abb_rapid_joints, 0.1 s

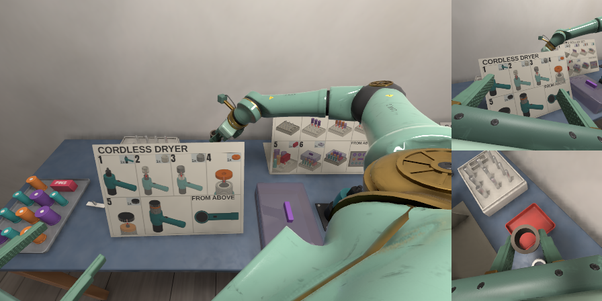R joints 68 69 -84 95 -116 40 -3, 541 -368 155, 57 25 -78, 40 -92 0, 41. L joints -8 28 -8 142 83 -56 150, 349 83 291, 51 -85 -14, -85 -48 -23, 110. Torso joints 436. Base. Camera 99 -52 625, 54 -45 -71, -64 -77 0
T_ROB_R: MoveAbsJ [67.6,68.8,-84.4,95.5,-116.2,40.2,-3.0], vmax, fine, tool0;
T_ROB_R: g_MoveTo 40.7;
T_ROB_L: MoveAbsJ [-7.6,27.5,-8.4,142.1,82.6,-55.6,149.9], vmax, fine, tool0;
T_ROB_L: g_MoveTo 110.0;
Set_torso [435.8];
Set_base [0.0,0.0,0.0];

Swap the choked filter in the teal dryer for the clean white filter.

T_ROB_R: MoveAbsJ [65.7,59.6,-84.4,82.4,-107.1,37.1,-15.5], vmax, fine, tool0;
T_ROB_R: g_MoveTo 1.1;
T_ROB_L: MoveAbsJ [-7.6,27.6,-8.4,142.1,82.7,-55.6,149.8], vmax, fine, tool0;
